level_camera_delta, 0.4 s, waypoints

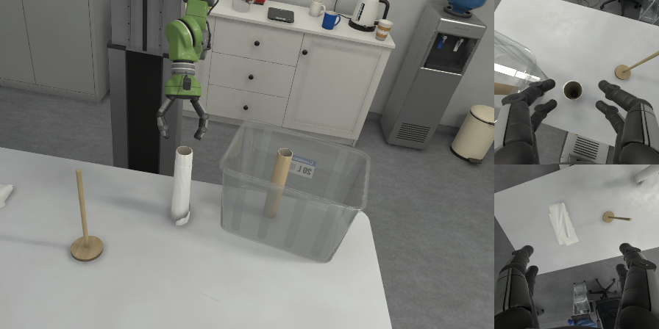R -515 376 782, 0 100 0, 95 0 -32, 126, tips 18 -74 147, 18 74 147, -18 74 147, -18 -74 147. L -74 627 922, 10 84 -53, -98 0 -19, 65, tips 19 40 147, 18 -41 147, -18 -40 147, -18 40 147. Camera 908, 9 60 79, 99 -15 0

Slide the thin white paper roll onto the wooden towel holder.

R500500499i500500500m500500500 L507503504501498499501i500500500m500500500r500499500
